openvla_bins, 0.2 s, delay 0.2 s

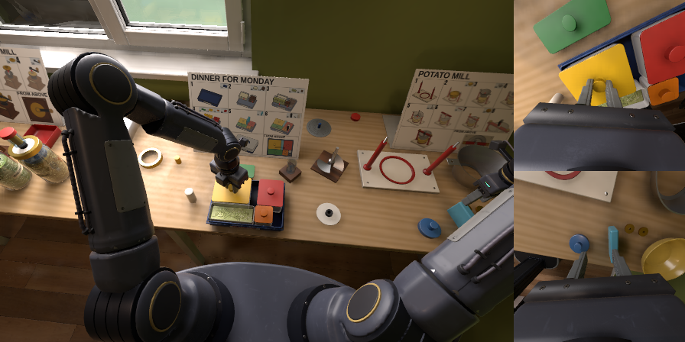R 635 83 716, 0 54 84, 98 -17 11, 46. L -84 54 823, 0 55 84, 82 48 -31, 23. Base. Head 5 57. Camera 798, 0 -54 -84

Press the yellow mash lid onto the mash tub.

128 128 128 128 128 128 106 128 131 132 128 128 128 0 128 128 128 128 128
